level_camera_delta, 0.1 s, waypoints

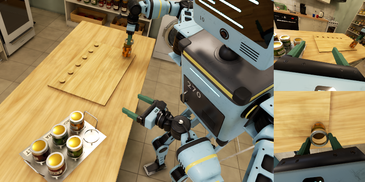R 58 654 1113, 1 100 0, 12 0 99, 59. L 79 586 519, -79 17 59, 59 0 80, 92. Base. Camera 786, 11 70 71, 99 -16 0

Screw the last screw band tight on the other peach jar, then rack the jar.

R505501498500501499490 L499501500500500500500 B501500500
